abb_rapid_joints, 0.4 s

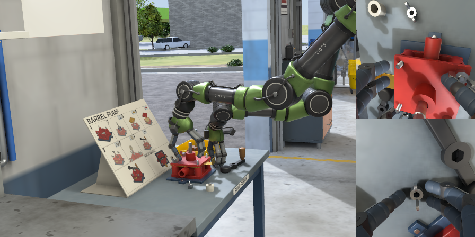R joints -9 8 87 -37 -80 -110, 549 -217 18, 0 0 -100, -52 86 0, 27, tips 0 -23 145, 12 21 146, -12 22 146. L joints -27 37 59 -4 -69 -169, 631 -60 92, -23 6 -97, 93 -27 -24, 69, tips 0 43 145, 12 -43 147, -12 -42 146. Torso joints 731. Camera 405 1560 546, 16 -97 -19, -99 -15 -6
T_ROB_R: MoveAbsJ [-9.1,8.2,87.5,-37.4,-80.4,-110.5], vmax, fine, tool0;
T_ROB_R: g_MoveTo 26.9;
T_ROB_R: Set_thumb [0.0,-22.6,145.5];
T_ROB_R: Set_index [11.5,21.1,146.3];
T_ROB_R: Set_middle [-11.5,21.6,146.3];
T_ROB_L: MoveAbsJ [-26.7,36.6,58.5,-4.2,-69.1,-168.6], vmax, fine, tool0;
T_ROB_L: g_MoveTo 68.8;
T_ROB_L: Set_thumb [0.0,43.3,145.2];
T_ROB_L: Set_index [11.5,-42.8,146.6];
T_ROB_L: Set_middle [-11.5,-42.3,146.4];
Set_torso [731.3];

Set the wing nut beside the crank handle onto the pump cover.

T_ROB_R: MoveAbsJ [-9.2,8.3,86.9,-37.5,-80.2,-110.1], vmax, fine, tool0;
T_ROB_R: g_MoveTo 17.0;
T_ROB_R: Set_thumb [0.0,-16.7,145.5];
T_ROB_R: Set_index [11.5,17.1,146.3];
T_ROB_R: Set_middle [-11.5,17.6,146.3];
T_ROB_L: MoveAbsJ [-27.0,36.8,57.9,-6.4,-69.4,-165.7], vmax, fine, tool0;
T_ROB_L: g_MoveTo 66.2;
T_ROB_L: Set_thumb [0.0,40.4,145.2];
T_ROB_L: Set_index [11.5,-42.8,146.3];
T_ROB_L: Set_middle [-11.5,-42.7,146.4];
